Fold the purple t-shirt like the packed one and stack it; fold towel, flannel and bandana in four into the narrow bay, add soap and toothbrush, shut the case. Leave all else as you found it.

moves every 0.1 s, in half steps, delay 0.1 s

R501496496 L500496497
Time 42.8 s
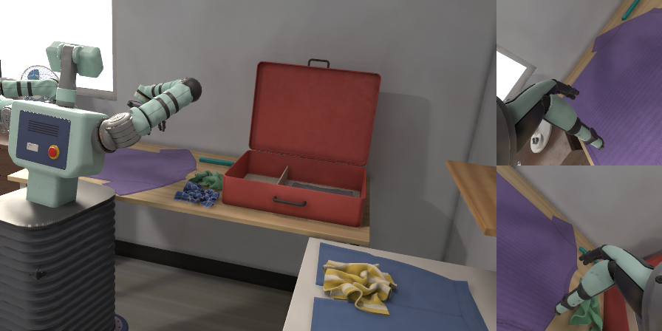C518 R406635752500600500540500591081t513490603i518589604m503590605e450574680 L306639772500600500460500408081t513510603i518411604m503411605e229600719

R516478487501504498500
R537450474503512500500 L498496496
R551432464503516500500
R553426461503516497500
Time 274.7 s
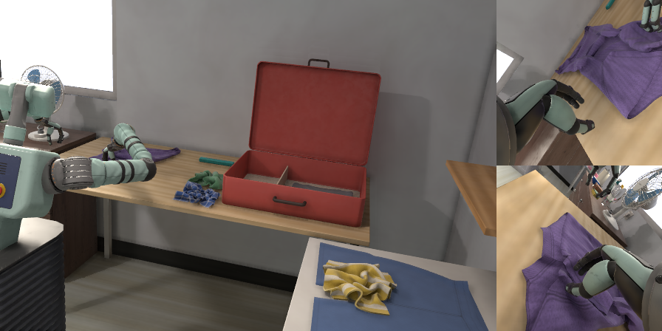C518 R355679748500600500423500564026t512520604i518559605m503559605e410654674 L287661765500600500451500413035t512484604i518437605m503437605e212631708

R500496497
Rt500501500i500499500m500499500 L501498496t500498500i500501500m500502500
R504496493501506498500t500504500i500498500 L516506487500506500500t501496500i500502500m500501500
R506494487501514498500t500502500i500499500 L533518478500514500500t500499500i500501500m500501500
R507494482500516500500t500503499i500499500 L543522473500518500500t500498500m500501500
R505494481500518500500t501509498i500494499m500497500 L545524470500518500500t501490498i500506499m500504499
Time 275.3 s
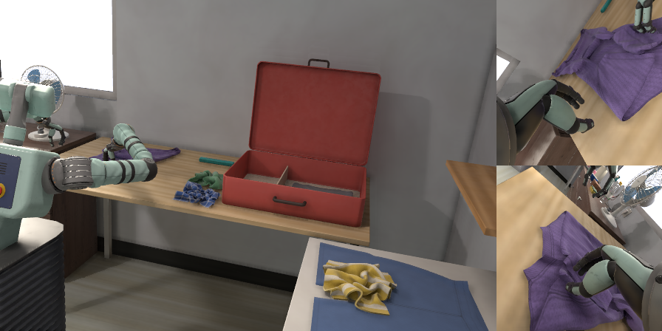C518 R356678746501600500427500568023t513522605i518558605m503558605e412654672 L291663763500600500446500416032t513482604i518438605m503438605e213632709

R505494481500518500500t500501500i500497500 L545524470500518500500t500496500i500503500m500504500
R507494482502518501500t500505499i500496499 L544524472500518500500t500496500i500504500m500505500
R507494482502518501500t500497501i500501500 L544524472500518500500i500503501m500504501
R507494482500518500500t500501500i500499500 L545524470501518498500t500497500i500504500m500505500
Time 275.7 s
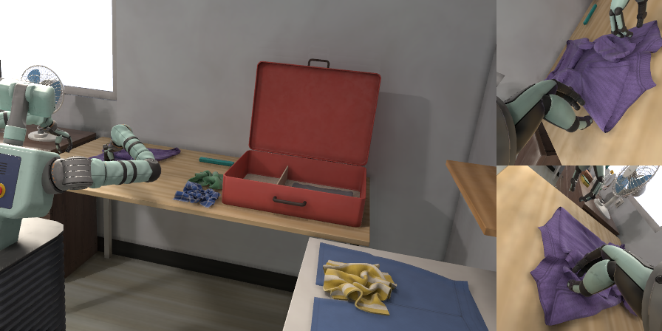C518 R357678743500600501437499577016t513526604i518554605m503556605e416653669 L301669757500600500435500424023t513477604i518442605m503442605e218636711

R507494482500518500500t501508498i500494499m500497499 L545524470501518498500i500504500m500504500
R507494482500516500500t500501501i500499501m500497501 L543524470500518500500t500497499m500502499
R504504483497514500500t500503500i500499500m500499500 L530522476500516500500t500501500i500501500m500501500
R501514486497510500500t499496502i500502501 L517522483500510500500t500499500i500501500m500501500
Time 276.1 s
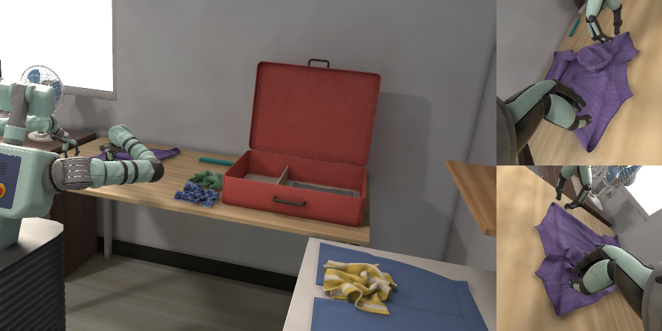C518 R358677739500600501448499585009t513531603i518550604m503553605e419651666 L311675751500600500425500434015t513474604i518446605m503447605e223640714

R500516487500506500500i500500501m500498500 L509522486498508499500t500491498i500506498m500504499
R503518487500508500500t500498500m500499500 L507522488500508500500t500498500i500503500m500502500
R501518486500508500500i500499500m500498500 L507522488500508500500t500498500i500502500m500501500
R501518486500506500500 L507522488500506500500t500504501i500497501
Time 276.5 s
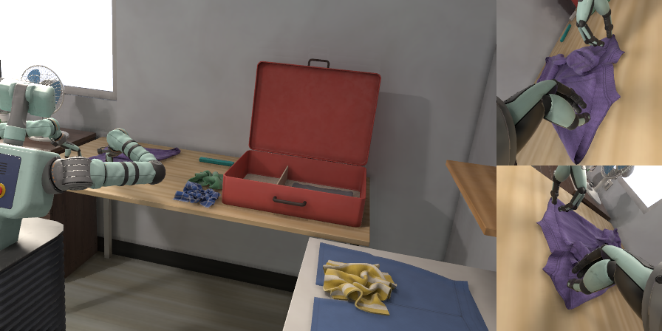C518 R359681737500600500454500589013t513527605i518552606m503552605e420653664 L314681748500600500421500439007t513470603i518450604m503449605e224644714

R500516490500504500500 L505518491501504498500t500499500i500501500m500501500
R501512496 L502514494t501490497i499507498m500504499
R500510497 L500510497t500500501i500501500m501500500
R500510497 L498510499m500499500
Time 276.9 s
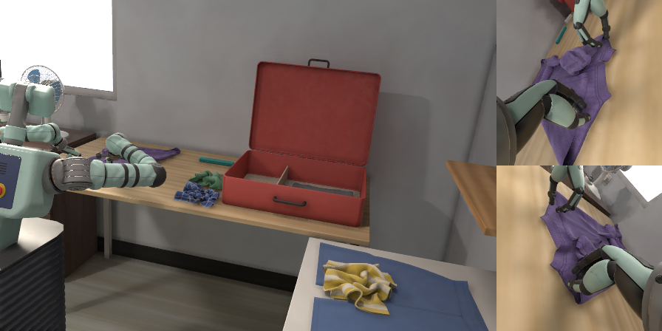C518 R359685735500600500457500590011t513527604i518551605m503551605e421655663 L315686746500600500419500442006t513469603i518451605m503450605e224647714

R500506497 L500506497t499506502m500498501
Li500498501
hold
hold
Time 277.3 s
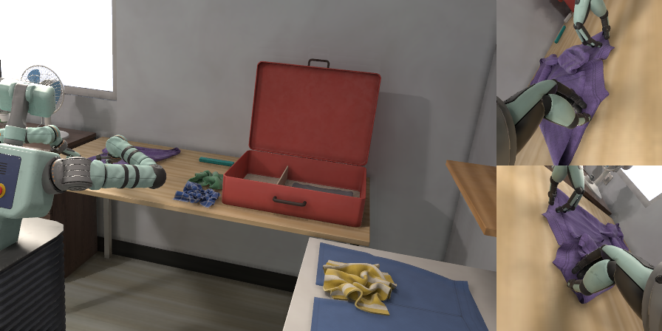C518 R359687735500600500457500590011t513527604i518551605m503551605e421656662 L315687746500600500419500442011t513472605i518449606m503449605e224648714

hold
R498500499 L500498500
hold
R501500498 L500498497
R501500498 L500498497
R500500497 L498500499
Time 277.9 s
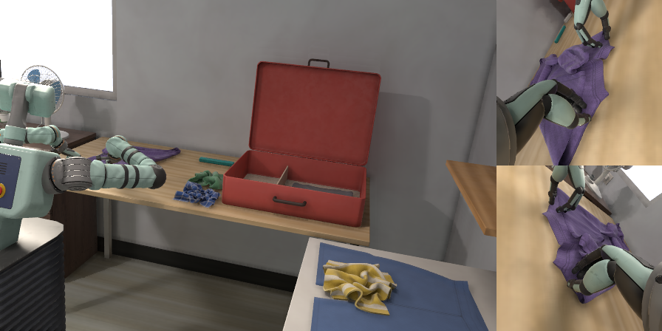C518 R359688735500600500457500590011t513527604i518551605m503551605e421656662 L315688746500600500419500442011t513472605i518449606m503449605e224648714

R500502497m500500501
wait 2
L501500498
hold
L500500497m500499500
hold
